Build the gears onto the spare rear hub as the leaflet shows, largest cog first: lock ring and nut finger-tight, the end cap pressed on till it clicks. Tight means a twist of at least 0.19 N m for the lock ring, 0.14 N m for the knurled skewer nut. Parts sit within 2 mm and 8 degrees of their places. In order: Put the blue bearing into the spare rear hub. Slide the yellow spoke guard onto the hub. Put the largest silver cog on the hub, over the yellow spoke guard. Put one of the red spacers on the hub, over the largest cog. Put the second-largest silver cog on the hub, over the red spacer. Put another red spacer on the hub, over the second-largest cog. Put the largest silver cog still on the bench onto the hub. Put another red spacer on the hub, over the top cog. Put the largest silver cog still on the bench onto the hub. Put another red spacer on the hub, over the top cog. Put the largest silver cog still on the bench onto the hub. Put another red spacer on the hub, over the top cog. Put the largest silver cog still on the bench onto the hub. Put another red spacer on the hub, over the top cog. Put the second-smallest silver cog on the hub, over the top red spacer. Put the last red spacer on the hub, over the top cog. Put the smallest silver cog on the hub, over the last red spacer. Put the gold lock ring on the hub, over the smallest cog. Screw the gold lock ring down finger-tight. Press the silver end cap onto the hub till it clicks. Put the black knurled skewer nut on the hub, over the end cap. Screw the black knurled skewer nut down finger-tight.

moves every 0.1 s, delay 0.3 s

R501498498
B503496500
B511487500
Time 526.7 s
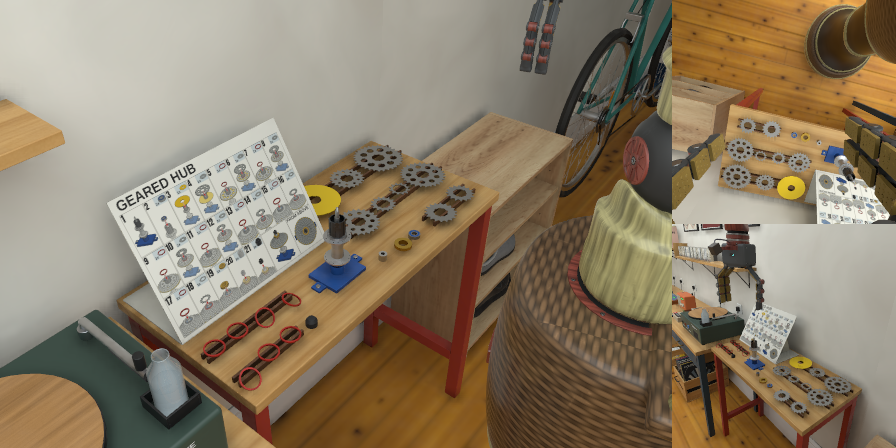C536 R592617530500600500459500409132e596495440

B521476500
B529466500
B534461500
B534461500
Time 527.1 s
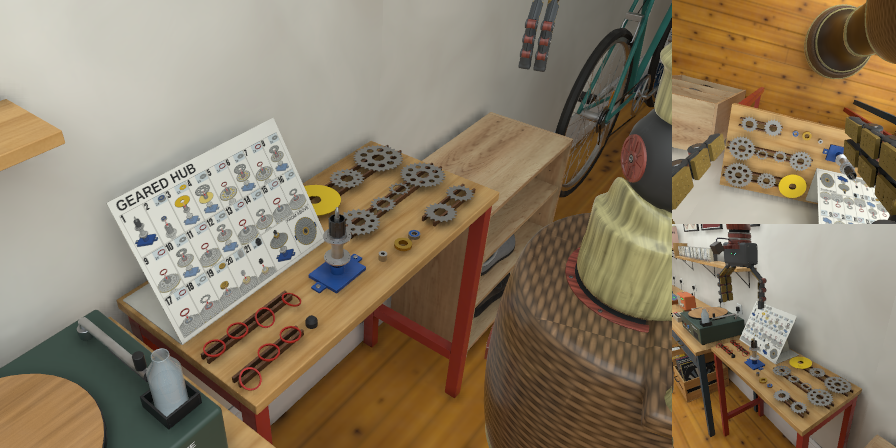C536 R591616533500600501459501409132e595495443

B530465500
B522474500
R503495491 B511487500
hold
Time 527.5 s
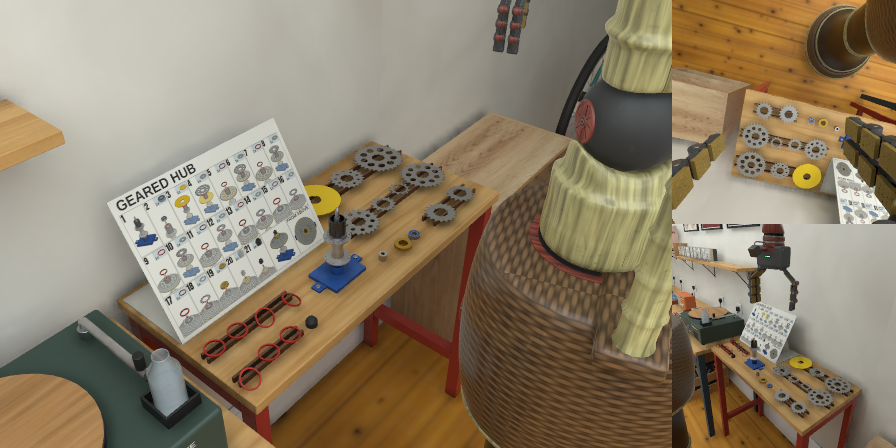C536 R584618556500600499459500409132e589495463

hold
hold
hold
R499501505
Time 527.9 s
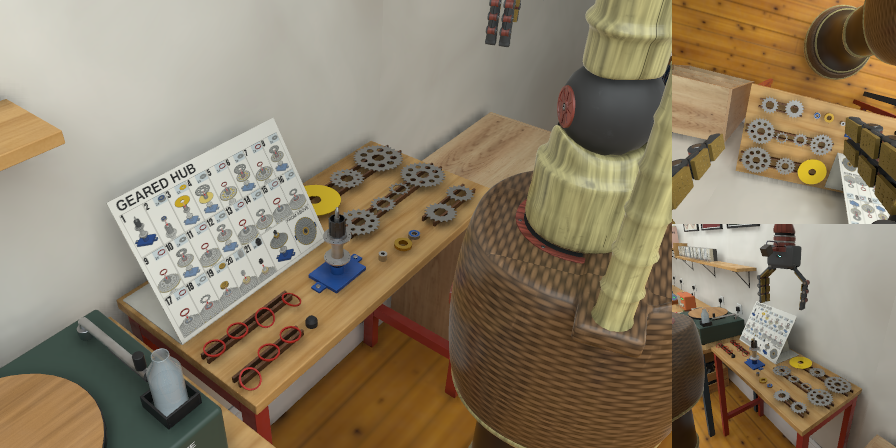C536 R583616560500600500459500409132e587494469

R500501501
R501503496e500505498
R502508495e500512499
R501514496e500519501
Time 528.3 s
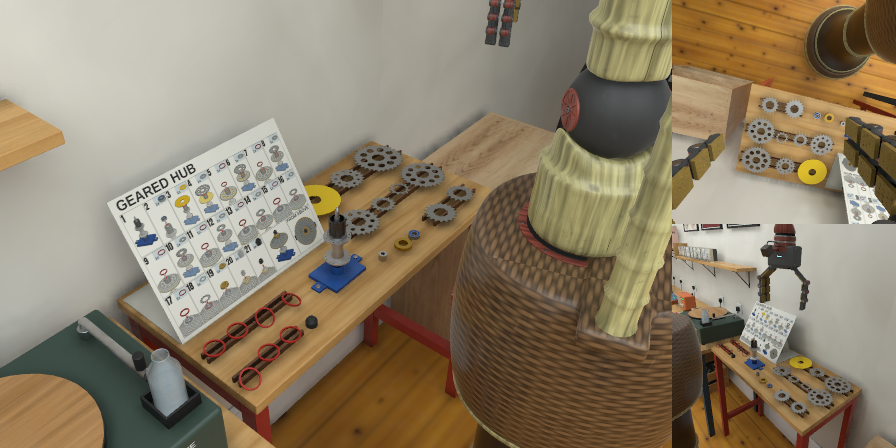C536 R583617562500600500459500409132e586495472

R500520499e500522503
R500525500e500524505
R501525500e500523504
R501522498e500522502
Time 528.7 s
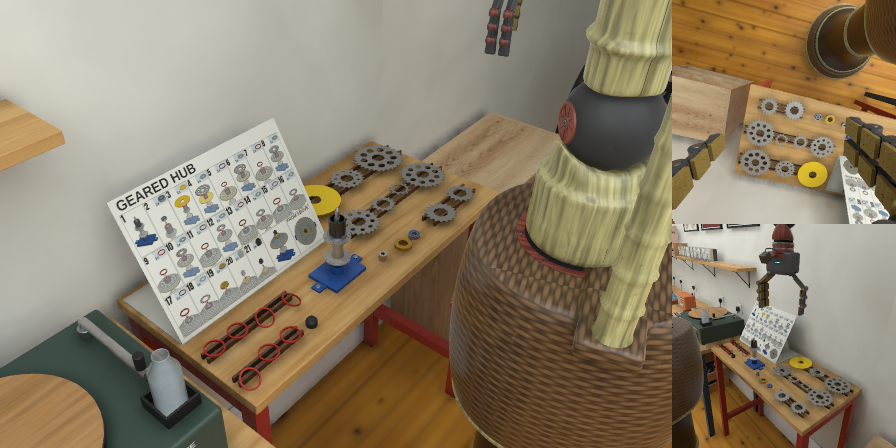C536 R583622560500600500459500409132e586499470

R501519497e500521501
R501518497e500521501
R500518498e500521502
R500519499e500521502
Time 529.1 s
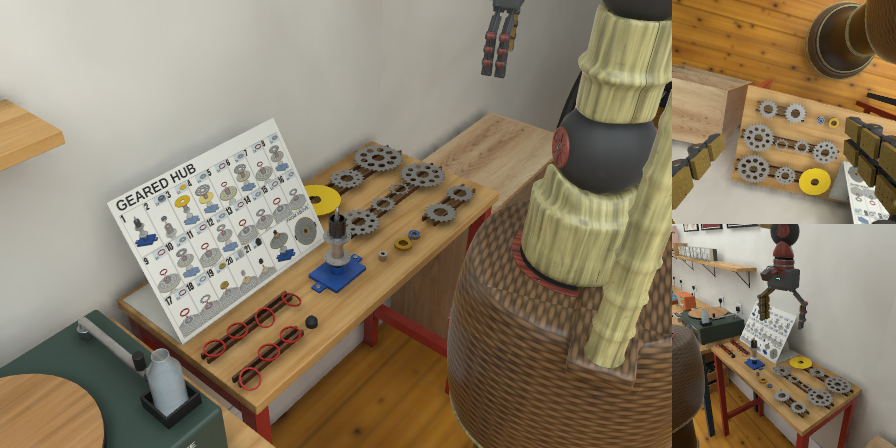C536 R583634561500600500459500409132e586509472

R500518499e500521502
R501519499e500521502
R501517499e500520501
R501518498e500520501
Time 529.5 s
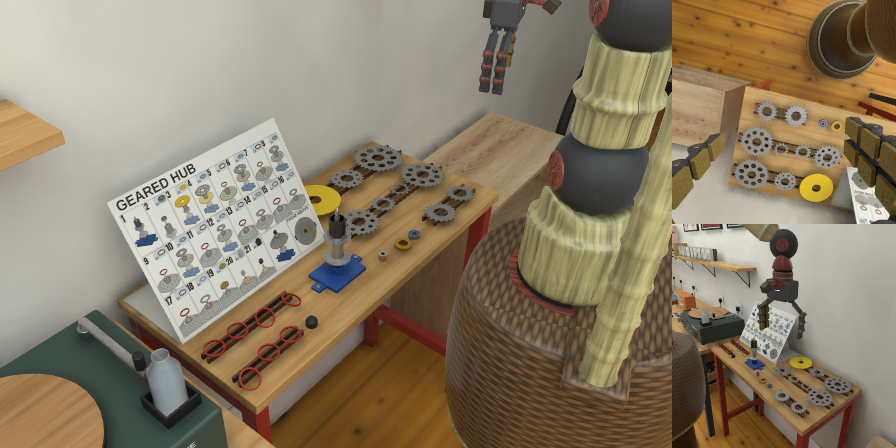C536 R583642561500600500459500409132e586518471

R501518498e500520501
R500518498e500521502
R500518499e500521502
R500518499e500521502
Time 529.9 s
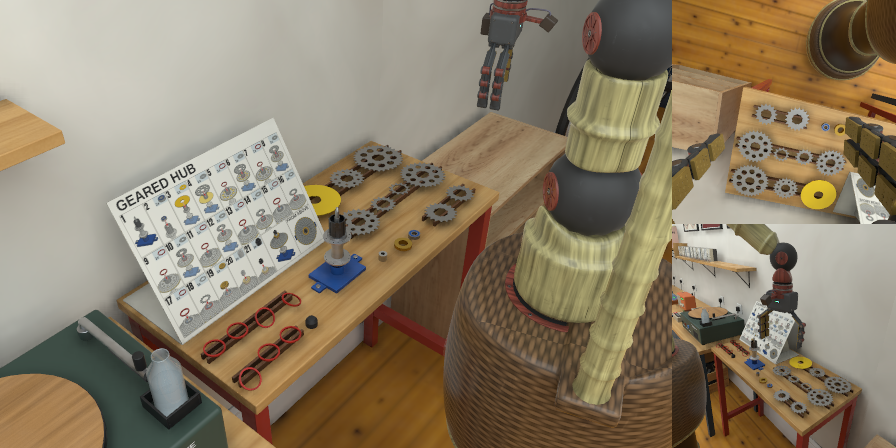C536 R583651561500600500459500409132e586527471

R501518499e500520501
R501518498e500520501
R501516498e500519500
R500511498e500518499
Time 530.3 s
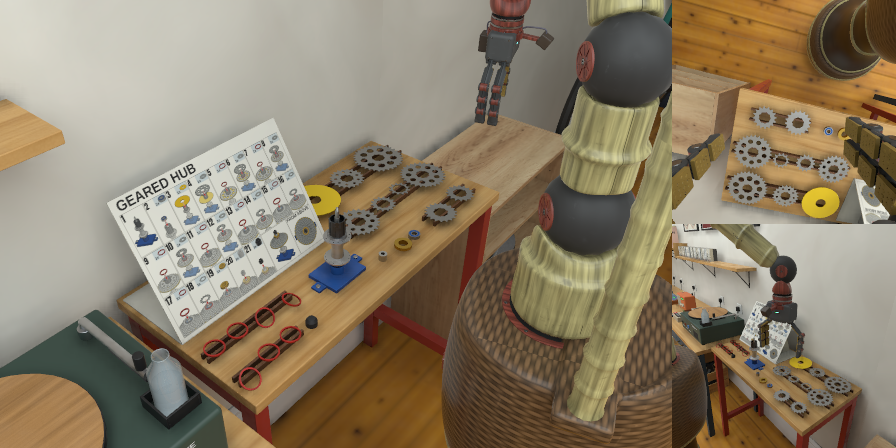C536 R583660561500600500459500409132e586535471

R500505499e500512499
hold
hold
hold
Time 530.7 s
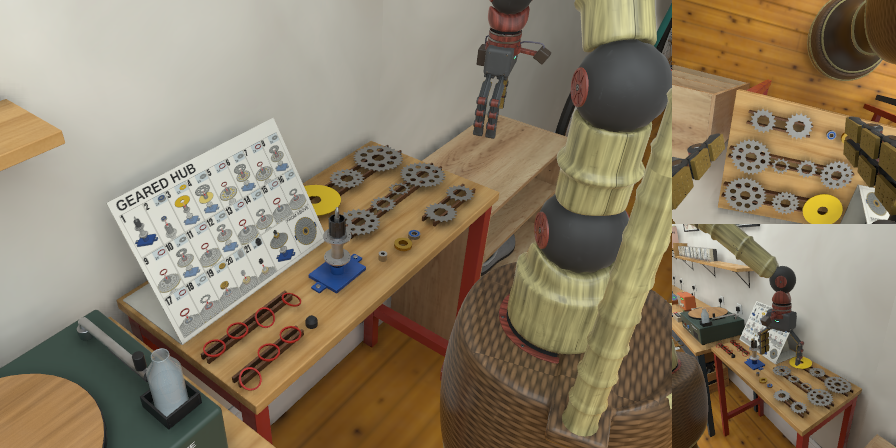C536 R583666560500600500459500409132e586543471

hold
hold
R497503497500497500460
R493508494500493500460
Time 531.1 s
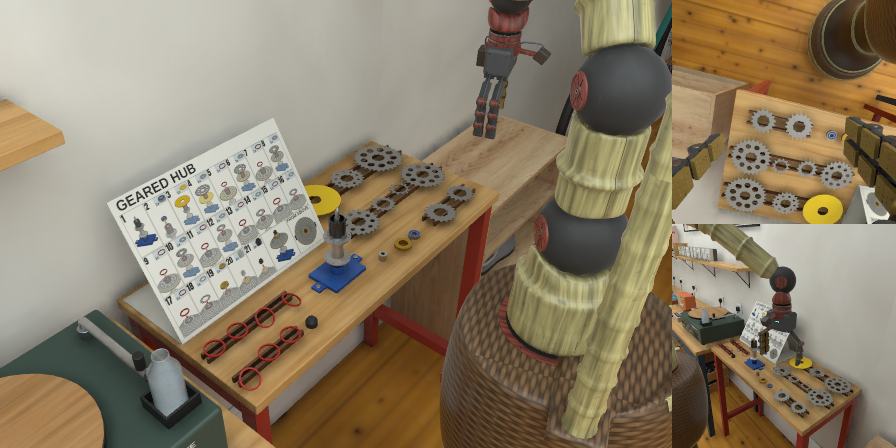C536 R583666561500600500459500409132e586544471

R486515491500488500460
R481519490501485500500
R479523488500483500500
R478524488500482501460
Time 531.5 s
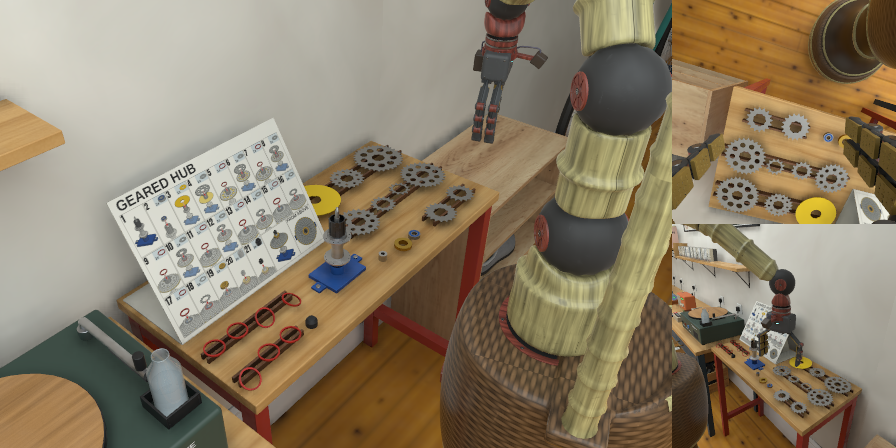C536 R580669559500600500466500406132e586545471

R478524488500481501460
R479523488500481501460
R478524487500482501460
R478524488501482501460
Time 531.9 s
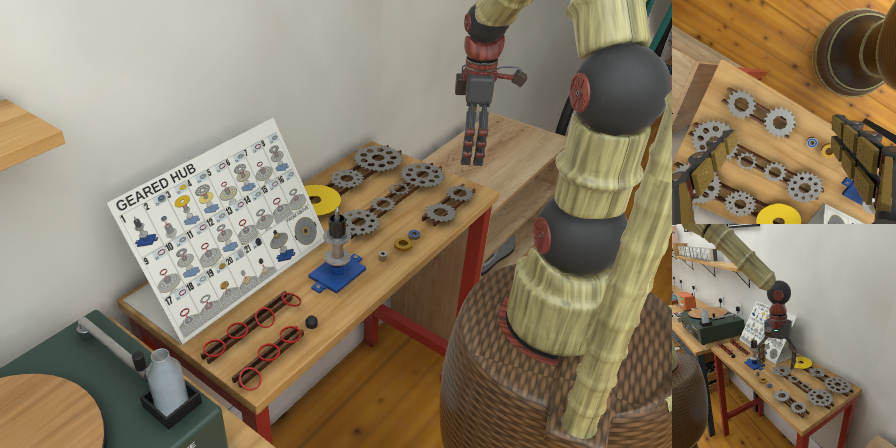C536 R571680555501600500491500400105e583547473

R478524487501481500460
R478524487500481500460
R478524488500481501461
R478524488500482501500
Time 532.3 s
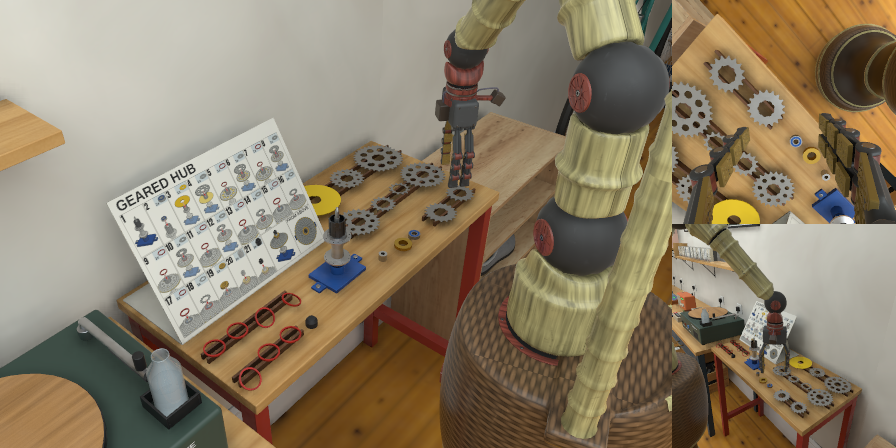C536 R561691550500600500520500402079e579550476

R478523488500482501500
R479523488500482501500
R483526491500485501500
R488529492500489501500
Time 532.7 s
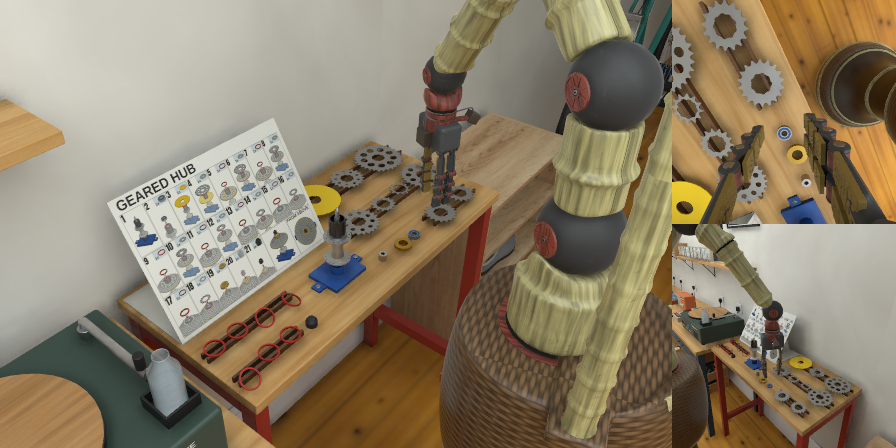C536 R551702545501600500546500411044e573553480

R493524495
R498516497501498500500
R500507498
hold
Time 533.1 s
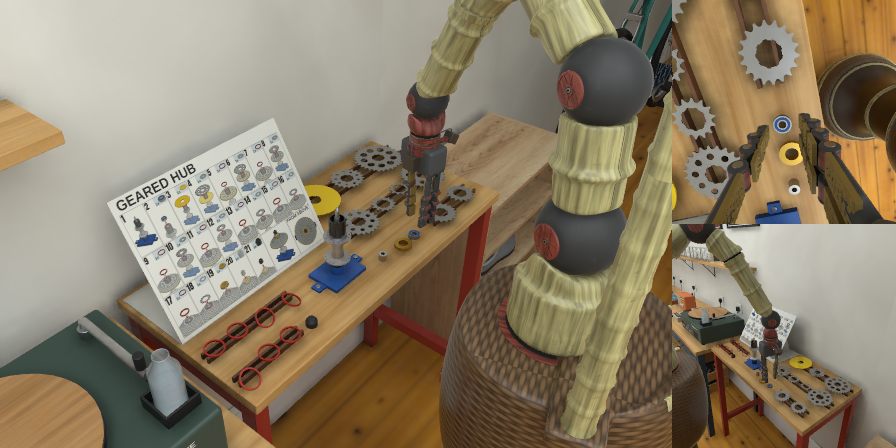C536 R544714542500600499563499423036e567559486

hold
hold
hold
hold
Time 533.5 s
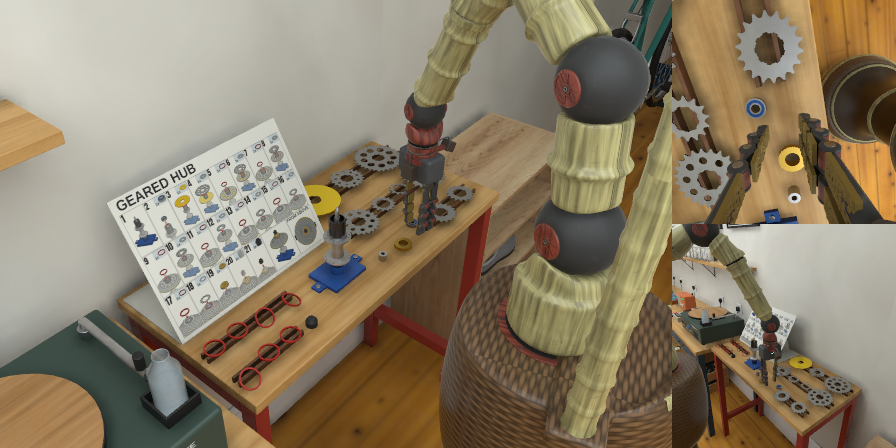C536 R544718542501600500564500423036e566562488

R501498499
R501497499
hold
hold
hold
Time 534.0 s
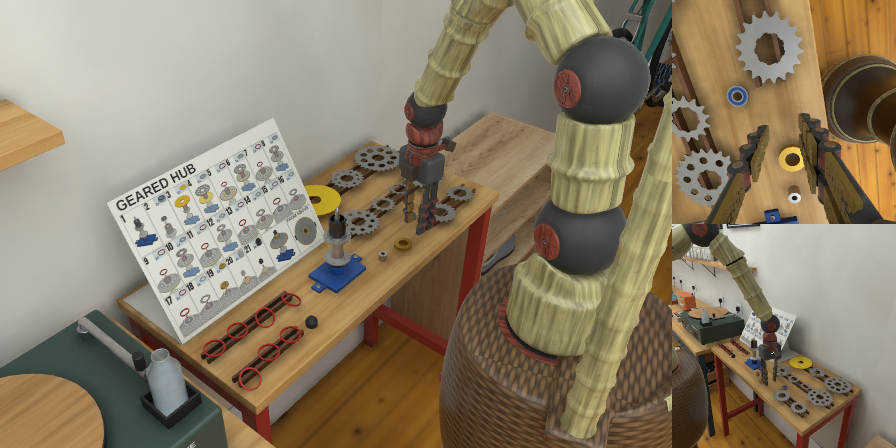C536 R544717542501600500564500423036e566562488

R500498501500503500500
R500498504500506500500
R500497508500510501500
R500496512500514501500
R500496514500517500500
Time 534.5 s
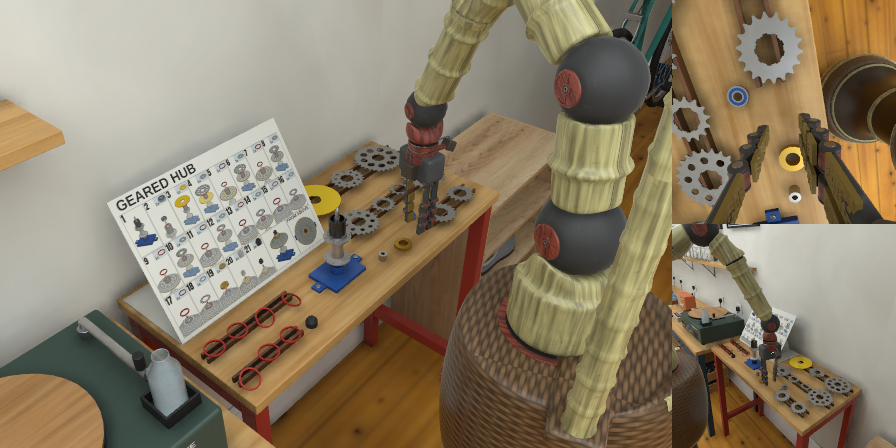C536 R544717542501600500563500422036e566562488

R500497514500517500500
R499498514500517500500
R499499515501518500500
R499500515501518500500
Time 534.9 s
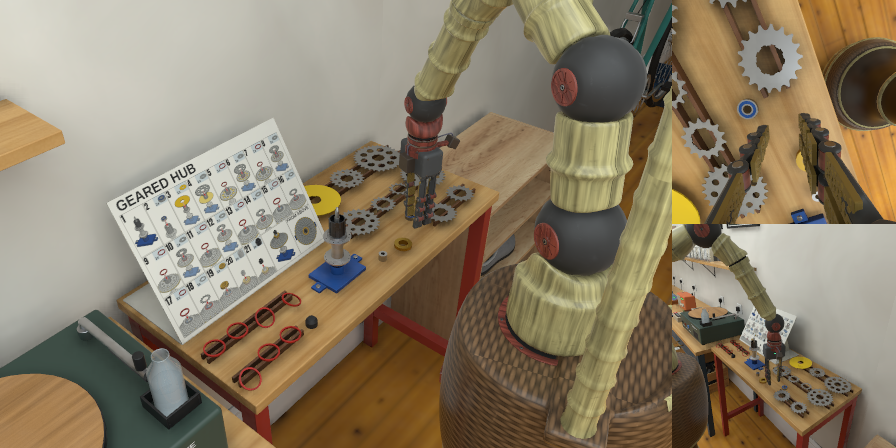C536 R544716547500600500546500411036e566563490

R500501514500517500500
R500501512500515500500
R500501510500513500500
R500499508501509500500
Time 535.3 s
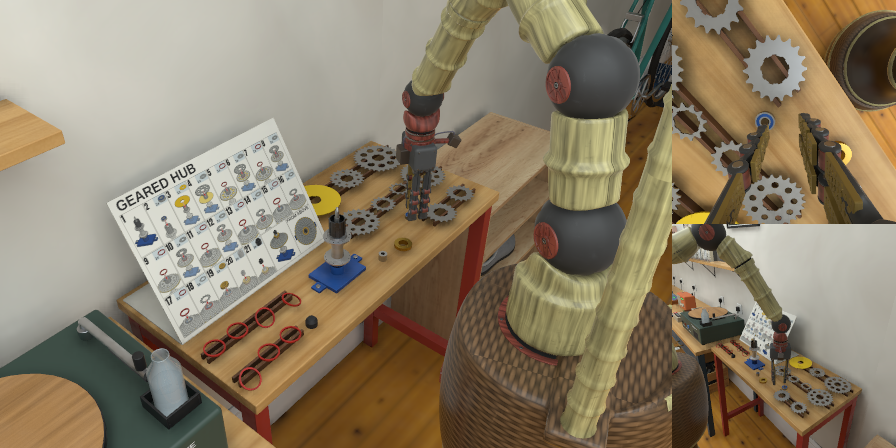C536 R543717554500600500521500402036e566565494

R500499504501506500500
R500498502
R501498500500501500500
hold
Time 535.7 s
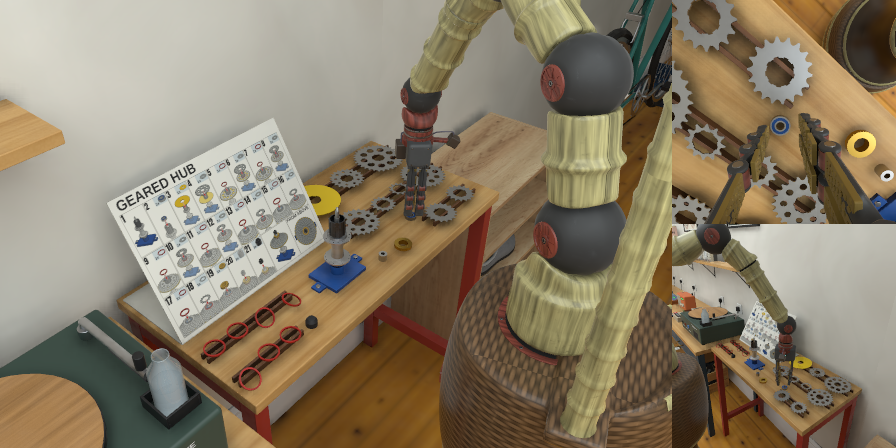C536 R543718559500600499502499400036e565567498

hold
R500506499
R500513499
R500514499
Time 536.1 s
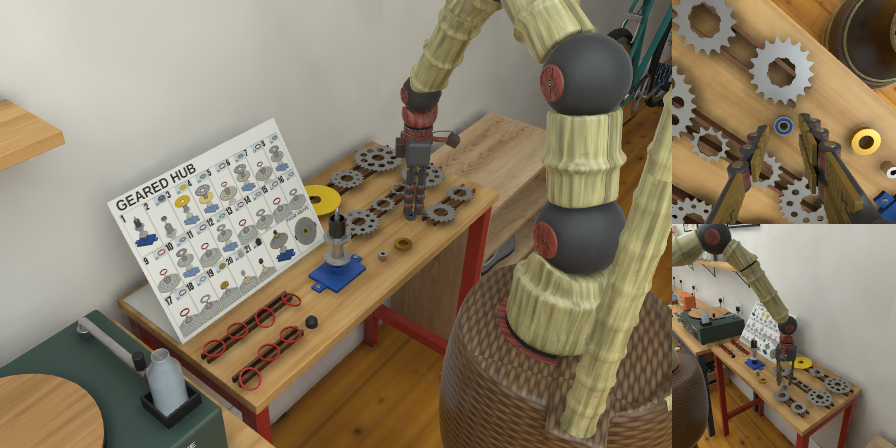C536 R543718560500600500499500400036e565567498

R500510499
hold
R501500498
hold
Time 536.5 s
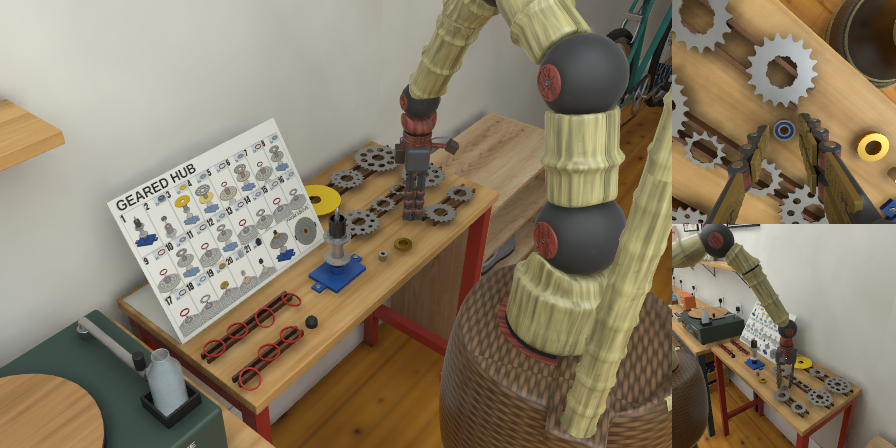C536 R543722560500600499499499400036e564570500

R500499498501500500478
hold
hold
R501498499
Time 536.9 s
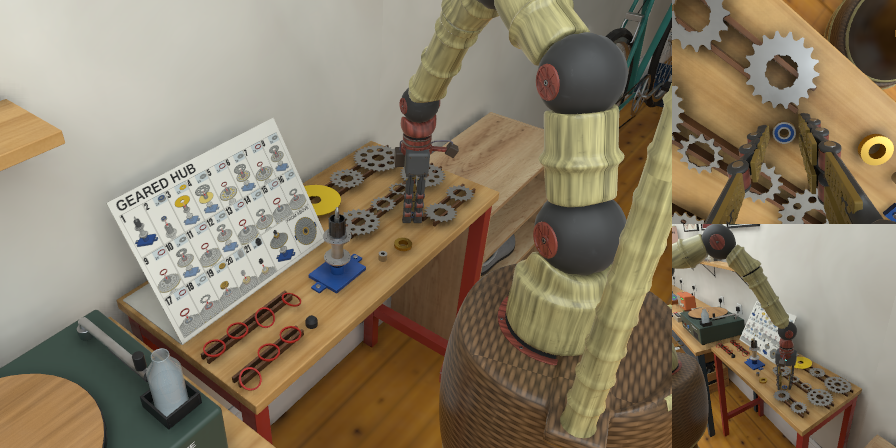C536 R543724560500600500499500400036e564571501

hold
hold
hold
hold
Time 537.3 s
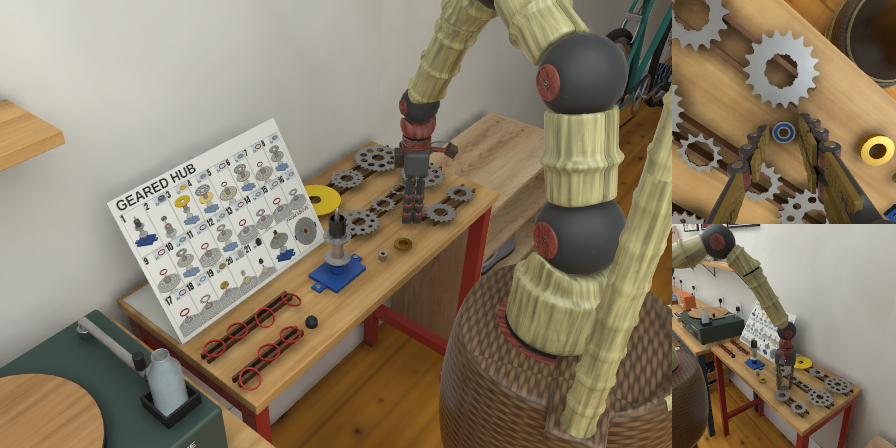C536 R543724560500600500499500400035e564571501

hold
hold
R501497499
R501490499
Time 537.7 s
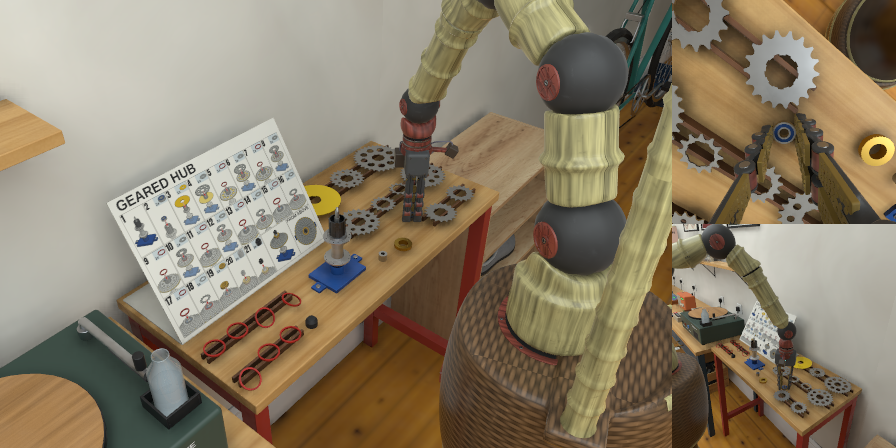C536 R543724560500600500499500400026e564571501

R499481498
R494470492500498500500
R489463485499496500500
R481463477500494500500
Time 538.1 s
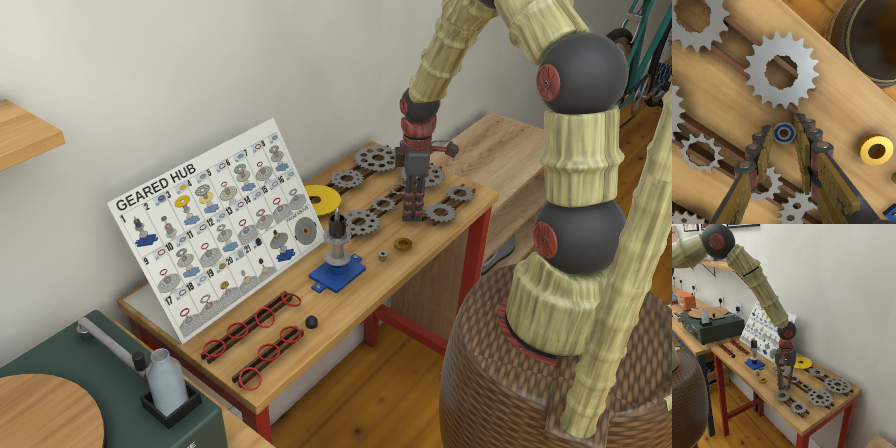C536 R543723560500600500499500400026e564570500

R474467469500493500500
R471470465499492500500
R471470465499491500500
R471471465499491500500
